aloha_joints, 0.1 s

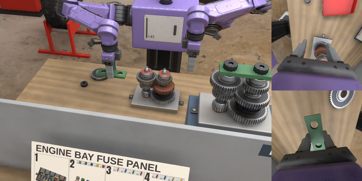R joints 124 50 71 109 -32 -110 2, 462 -193 927, 0 0 -100, -100 3 0, 43. L joints 145 40 59 108 -16 -106 -3, 429 150 993, 0 1 -100, 100 -3 0, 66. Torso joints 597. Base. Camera 1388 94 1662, -74 -14 -66, -18 98 -1
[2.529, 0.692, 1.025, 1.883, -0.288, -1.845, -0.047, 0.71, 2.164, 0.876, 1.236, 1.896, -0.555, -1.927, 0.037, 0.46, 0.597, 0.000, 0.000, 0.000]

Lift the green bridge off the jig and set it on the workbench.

[2.479, 0.493, 1.076, 1.688, -0.223, -1.845, -0.044, 0.71, 2.043, 0.990, 1.209, 1.981, -0.750, -1.823, -0.037, 0.35, 0.597, 0.000, 0.000, 0.000]
